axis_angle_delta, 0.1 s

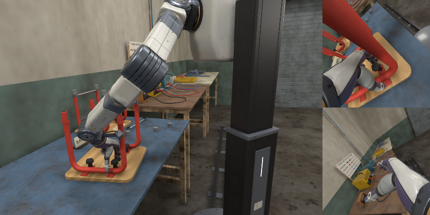R 570 -232 1260, 85 46 -25, 49 -86 11, 96, tips 15 -12 123, 21 106 124, 4 106 125, -13 107 122, -28 104 102. L 148 497 776, 0 0 -100, -79 62 0, 73, tips 15 -3 125, 24 -91 126, 6 -91 126, -10 -40 66, -21 -39 59. Base. Camera -619 613 1201, 88 -40 -25, -43 -90 -4

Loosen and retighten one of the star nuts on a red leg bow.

right position: 0.0 0.0 0.0
left position: 0.0 0.0 -1.3; rotation: 0.05 0.86 0.50 0.1; gripper: 7.4; thumb: 0.0 0.0 0.0; index: 0.0 0.0 0.0; middle: 0.0 0.0 0.0; ring: 0.0 0.0 -0.1; little: 0.0 0.0 -0.1
base: 0.0 0.0 0.0
